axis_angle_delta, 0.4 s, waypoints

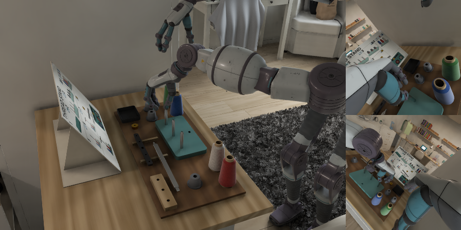R 548 -439 284, 0 0 -100, 100 0 0, 119, tips 21 -13 152, 30 130 154, 6 130 155. L 716 -310 116, 0 0 -100, -70 71 0, 17, tips 21 -40 153, 34 -78 155, 9 -78 155. Camera 1340 646 807, -49 -68 -54, -81 58 0

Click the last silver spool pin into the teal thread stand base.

right position: 0.1 -0.1 0.0
left position: -0.5 0.6 0.2; rotation: -0.18 -0.13 0.98 0.4; gripper: 2.2; thumb: 0.1 0.5 0.2; index: 0.0 0.0 0.0; middle: 0.0 0.0 0.0
